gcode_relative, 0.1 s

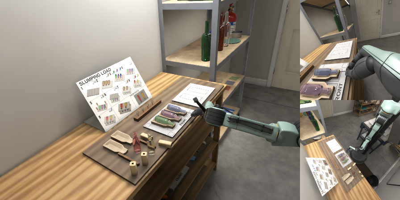R 531 -112 48, 74 -22 -64, -27 -96 2, 0, tips 20 46 149, 23 58 149, 8 53 81, -14 50 72. Base. Camera 219 786 697, 47 -73 -50, -86 -49 -10

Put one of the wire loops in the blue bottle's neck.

G91 G1 X1.5 Y-0.5 Z-0.3 A0.0 B-0.1 C0.7 S0.2
